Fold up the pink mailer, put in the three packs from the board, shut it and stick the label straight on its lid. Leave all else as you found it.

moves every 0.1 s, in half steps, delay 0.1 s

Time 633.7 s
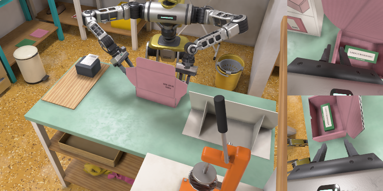C544 R473732545560575471457500410052e411687625 L546741517482590461409500542029e622670564

R424484435474500450500 L489582485
R458498418480500461500 L496572491
R502510404487500475500 L497550493
R548514416492500488500 L501526496
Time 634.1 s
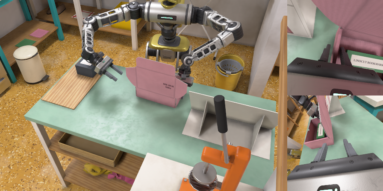C544 R461730530580546462456501410052e411697625 L543757514481590461410500543031e616677559

R576514440
R558506469
R524502491 L500500500
hold
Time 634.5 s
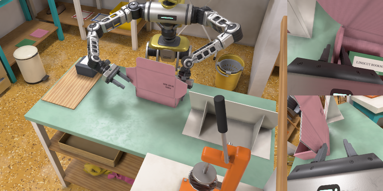C544 R472732519582542461456500410052e419703612 L543759514481590460410500543031e615679559

hold
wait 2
R500500500
L500500500500500500469
hold
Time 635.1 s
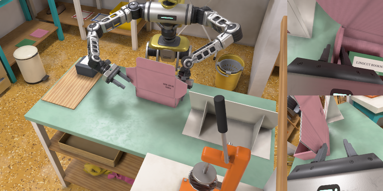C544 R472733519581543460456500410052e419702612 L543759514481590460410500543031e615679559

hold
hold
R508500520
R523500556500500498500
